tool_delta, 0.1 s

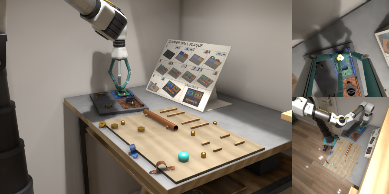R -130 362 1348, 0 100 0, 89 0 -46, 17, tips 0 -14 198, 13 5 198, -15 8 199. Base. Camera 406, 0 29 96, 100 1 0

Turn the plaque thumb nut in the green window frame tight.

R499500499500500497507t501521493i464500486m525470485 B500500500
